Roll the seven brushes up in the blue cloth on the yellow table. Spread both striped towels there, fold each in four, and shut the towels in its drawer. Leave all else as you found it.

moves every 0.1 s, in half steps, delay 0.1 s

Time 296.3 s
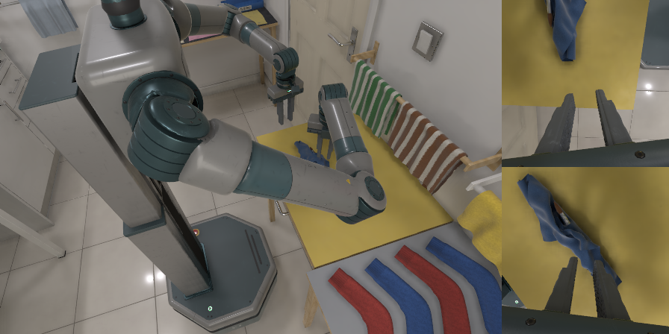C550 R551698420501600500595499469024e548638336 L519694467500600500411500454032e467616533

R504476457500454500497 L501512482500498500505
R505480456500452500500 L502512480
R506484454500454500500 L502512480
R508488454500454500500 L502512480
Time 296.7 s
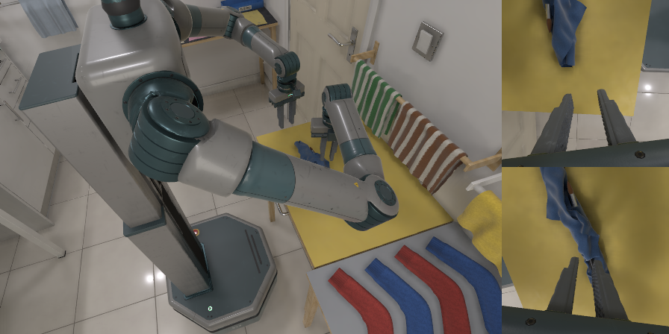C550 R552695414500600500600500494021e551634330 L520696464500600500412500453037e468618531

R508488454500456500497 L503512482501498498505
R507492456500456500500e514472460 L503512482
R504494457500458500500 L503512484
R505498462500462500500 L501510484500498500500
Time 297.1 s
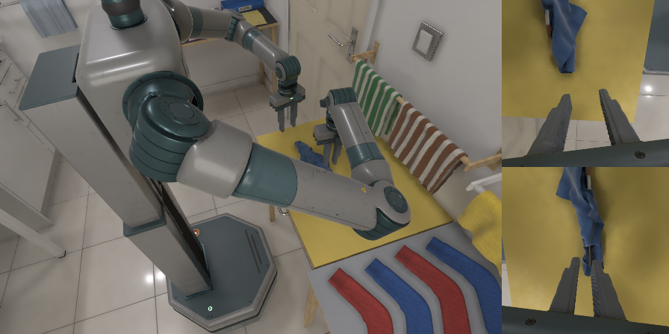C550 R553693407501600500598499518018e553630323 L521699461500600500412500453042e470620529

R505500462500464500500 L500510485500498500503
R504502466500468500500 L502508486
R505504468500470500503 L502506488
R504504474500474500500 L502506488
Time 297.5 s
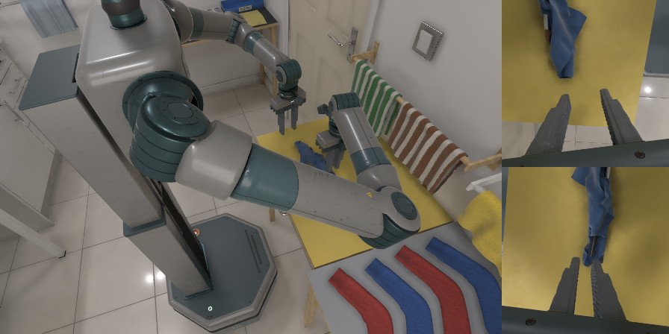C550 R554694402501600501593499537018e554627317 L521700459500600500412500452045e471622527

R504506478500478500496 L501504490
R502504486
R500502492500492500500 L499500496500500500504
hold
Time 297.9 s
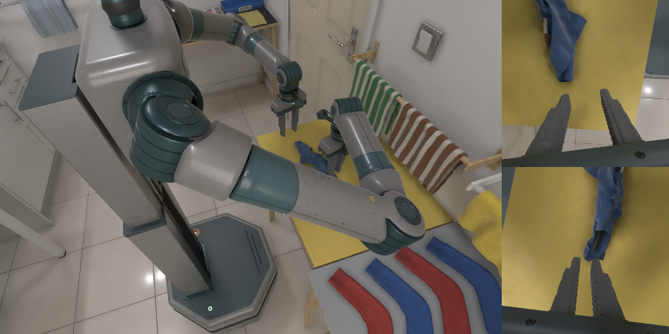C550 R555695399500600501588499547017e555626313 L521701458500600500412500452045e472623526

hold
L498498499500500500497
hold
hold
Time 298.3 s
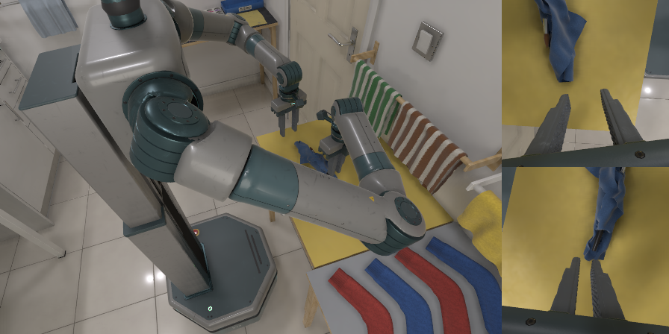C550 R555695398500600501588499548017e555626313 L521701458500600500412500452046e472623526

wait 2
R501506504500502500500 L507504498
R501516511500506500500 L517510499500502500500
R505528518500508500500 L530518499500504500500
R505536525500512500500 L537524501500506500500
R506540527500512500500 L542526498
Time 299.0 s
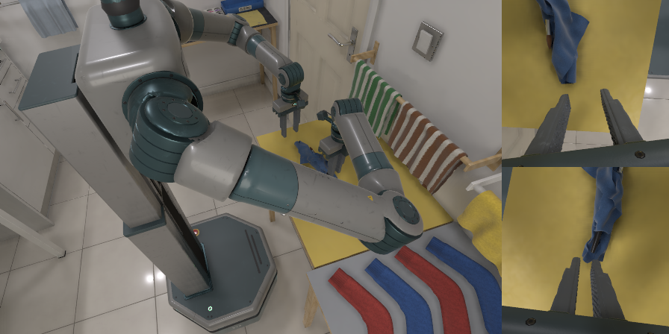C550 R556697400500600500589500545017e554628316 L524703458500600500412500453046e474624525

R507542525498514499500 L542528500501506498500
R506538521500512500500 L535530500
R504534514500510500500 L525528499501504498500
R500522506 L513520498
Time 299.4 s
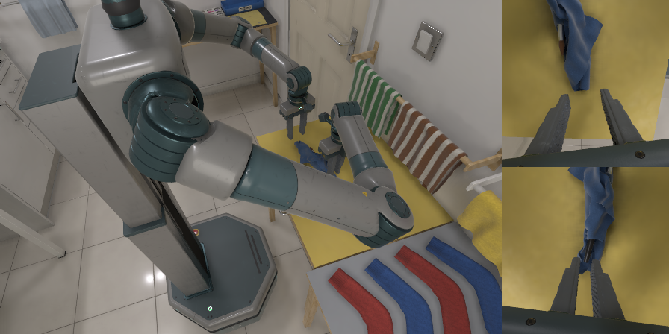C550 R557703404500600500592500540017e553630319 L530707458500600500411500455046e477625523

R499512502 L504510499500502500500
hold
R498500499 L498500499
hold
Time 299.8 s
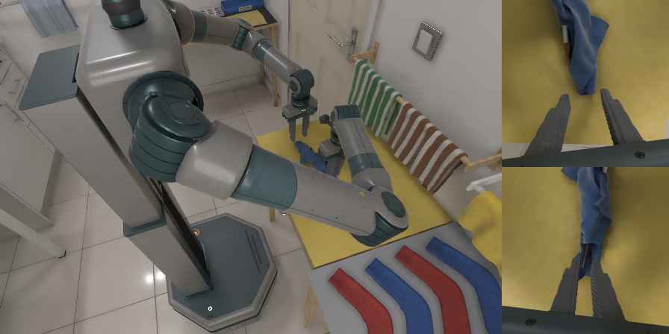C550 R557706405500600500593500537017e552632320 L532710458500600500410500456046e477626521

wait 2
R498506499500502500503
R498516499
R498524499500504500494
R499524498
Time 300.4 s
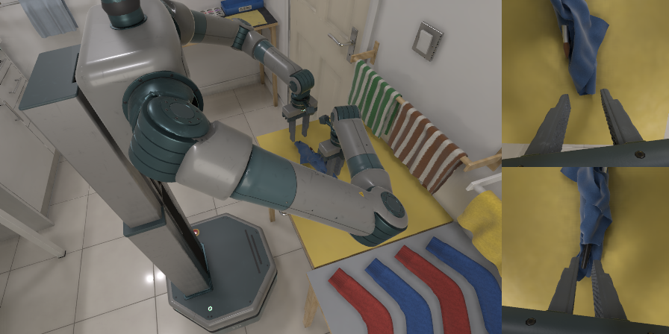C550 R557708405500600500593500537019e551633321 L532710458500600500410500456046e477626521

R499518498
hold
hold
hold
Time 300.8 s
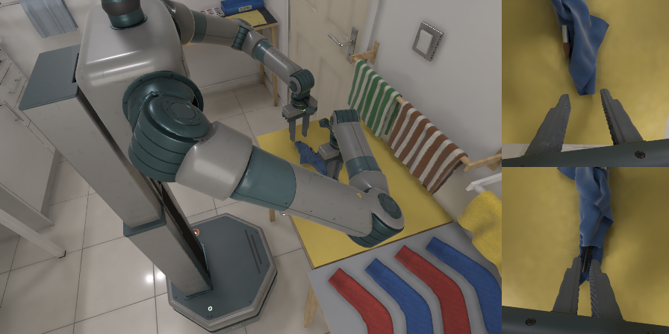C550 R557711405500600500593500536014e550634321 L532710458500600500410500456046e477626521

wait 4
R498502499
R498504499
R498506499
R499508498
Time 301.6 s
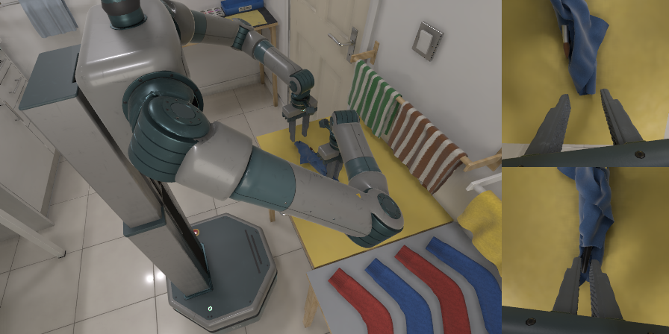C550 R557711405500600500593500536014e550634321 L532710458500600500410500456046e477626521

R499508498
R499508498
R498508499
hold
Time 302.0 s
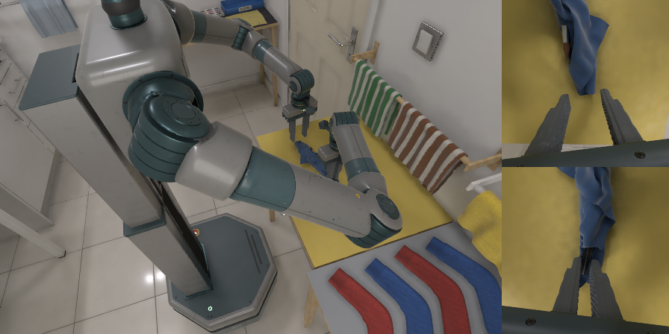C550 R557713405500600500593500536014e550635321 L532710458500600500410500456046e477626521

hold
hold
hold
hold
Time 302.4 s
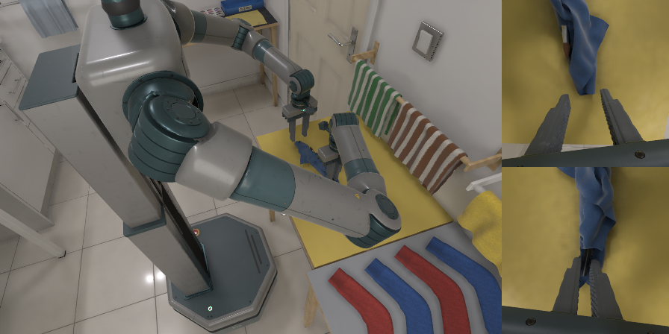C550 R557714405500600500593500536014e550635321 L532710458500600500410500456046e477626521

hold
R499500498 L499502498
R499500498500500500495 L499508498
L499514498
R501500498500500500497 L496520499
L496522499
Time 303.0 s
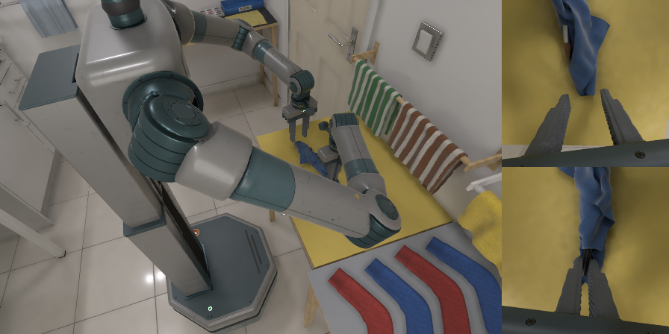C550 R557714405500600500593500536009e550635321 L532711458500600500410500456046e477626521

L496524499
R498498499 L498524499
L498524499
L499520498
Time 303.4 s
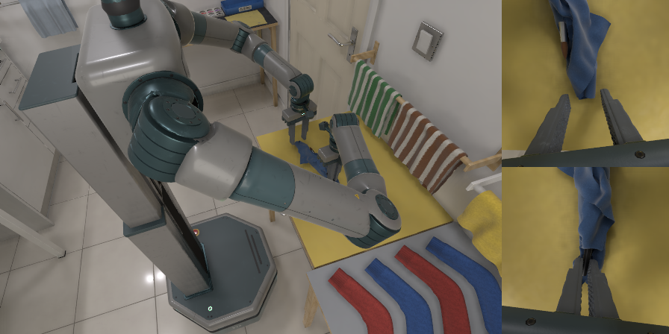C550 R557714405500600500593500536009e550635321 L532715458500600500410500456046e477628520

L497516497
L499510498
hold
hold
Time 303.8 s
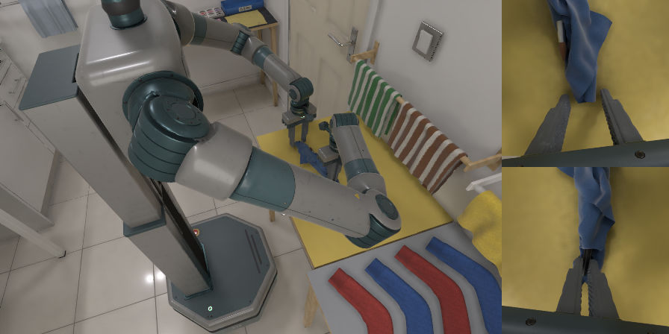C550 R557714405500600500593500536009e550635321 L531718458500600500410500456046e477630519

L498500499
hold
hold
hold
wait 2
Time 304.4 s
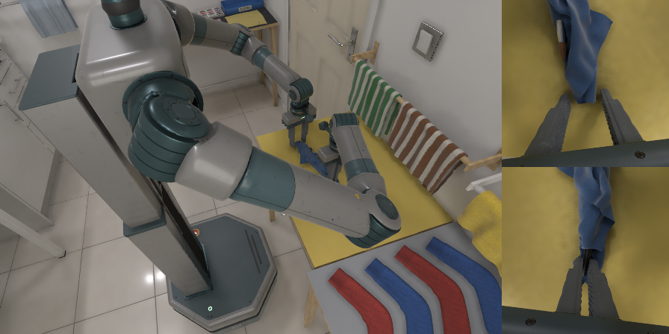C550 R557714405500600500593500536009e550635321 L531719458500600500410500456046e476630519

L498500499
L498502499
L498504499
L499506498
L499506498
L499506498
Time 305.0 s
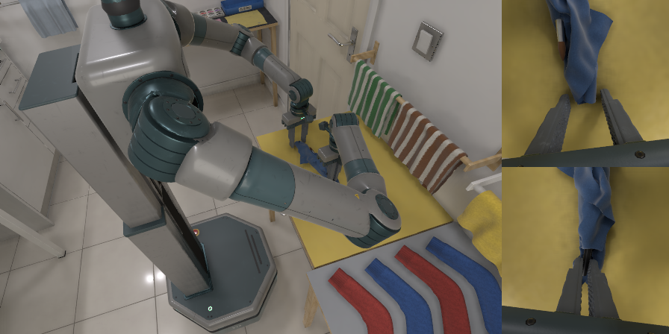C550 R557714405500600500593500536009e550635321 L531719458500600500410500456046e476630519

L500506500
L500506500500500500494
L498508499
L498508499
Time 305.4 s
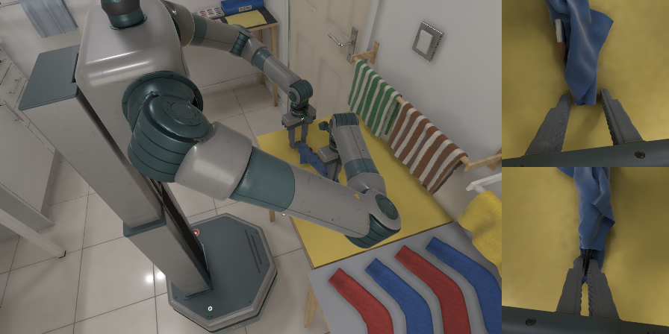C550 R557714405500600500593500536009e550635321 L532720458500600500410500456043e476631519

L498506499
L498504499500500500495
hold
L498502499500500500494
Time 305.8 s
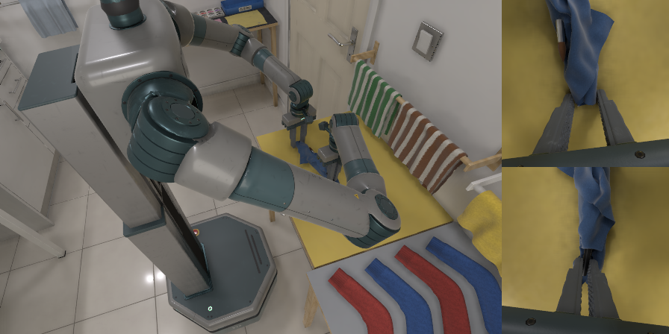C550 R557714405500600500593500536009e550635321 L532720458500600500410500456035e476631519

hold
hold
hold
L498504499500500500494
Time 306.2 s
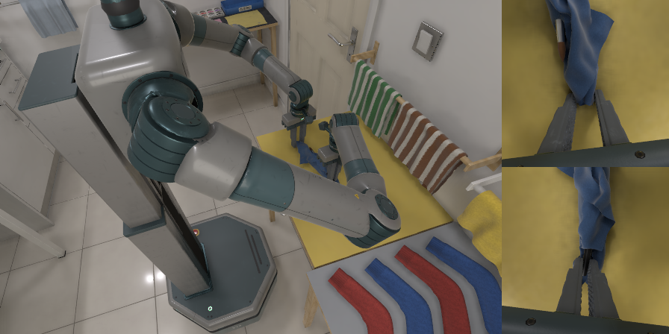C550 R557714405500600500593500536009e550635321 L531720458500600500410500456028e476631519

hold
hold
hold
L498502499500500500494
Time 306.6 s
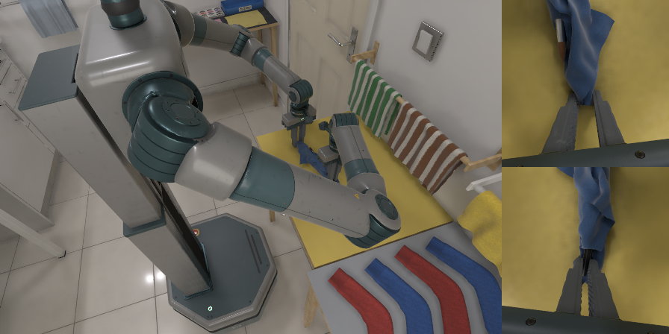C550 R557714405500600500593500536009e550635321 L532720458500600500410500456022e476631519

hold
hold
hold
L498504499500500500495
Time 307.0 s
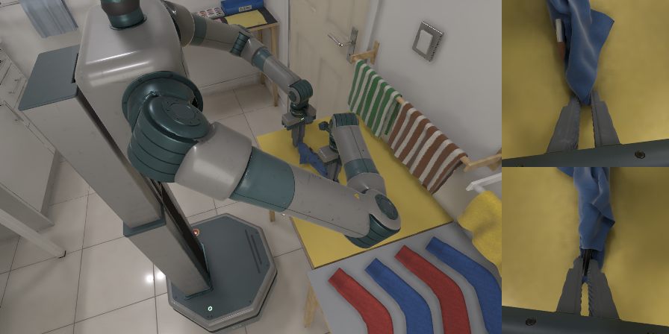C550 R557714405500600500593500536009e550635321 L531720458500600500410500456016e476631519

hold
L498504499500500500497
hold
L498502499
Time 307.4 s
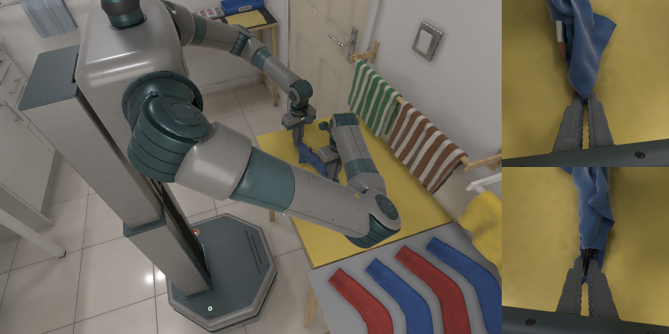C550 R557714405500600500593500536009e550635321 L531720458500600500410500456008e476631519

hold
hold
L498504499
hold
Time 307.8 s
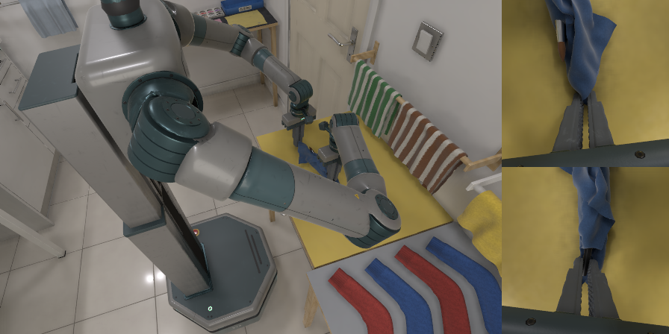C550 R557714405500600500593500536009e550635321 L531720458500600500410500456008e476631519

hold
hold
hold
L498502499
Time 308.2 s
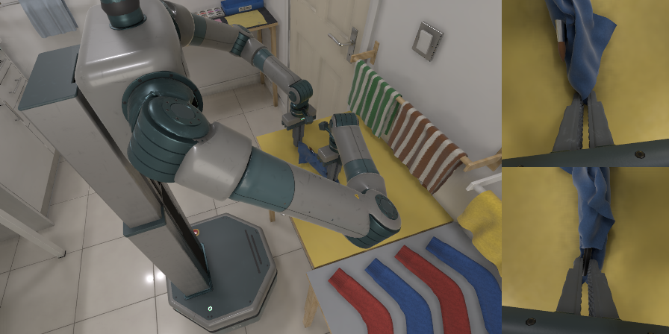C550 R557714405500600500593500536009e550635321 L531720458500600500410500456008e476631519

hold
hold
L498504499
hold
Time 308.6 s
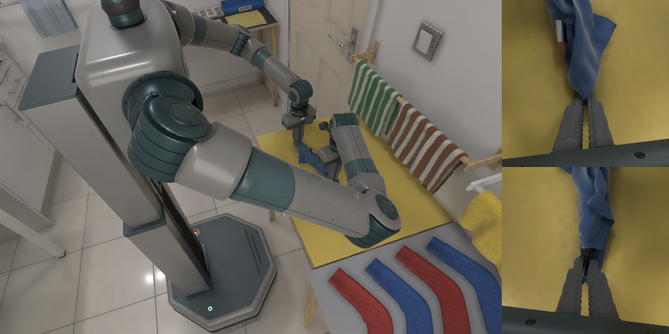C550 R557714405500600500593500536009e550635321 L531720458500600500410500456008e476631519

hold
hold
hold
L498502499
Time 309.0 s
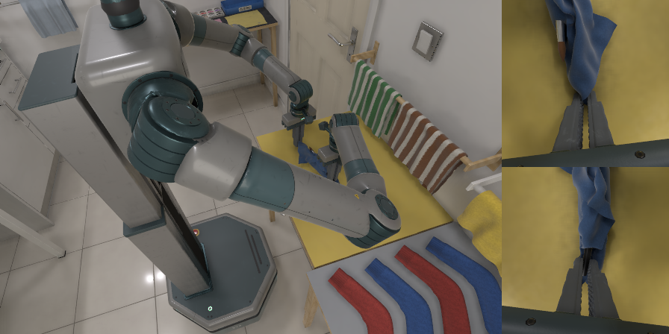C550 R557714405500600500593500536009e550635321 L531720458500600500410500456008e476631519

hold
hold
L498504499
hold
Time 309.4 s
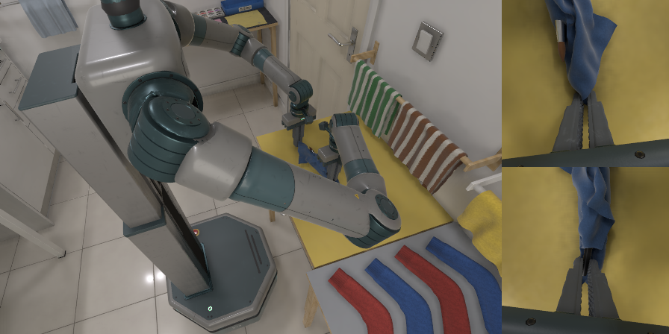C550 R557714405500600500593500536009e550635321 L531720458500600500410500456008e476631519

hold
hold
L498502499
hold
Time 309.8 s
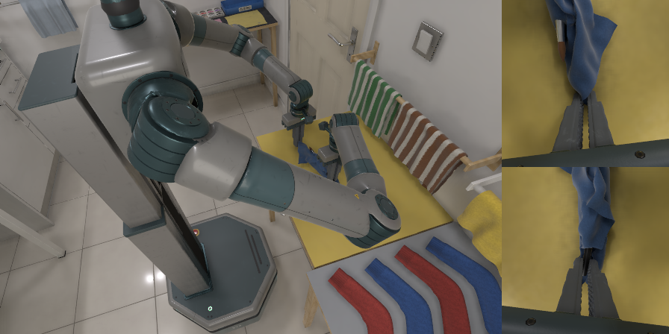C550 R557714405500600500593500536009e550635321 L531720458500600500410500456008e476631519

L498504499
hold
hold
hold
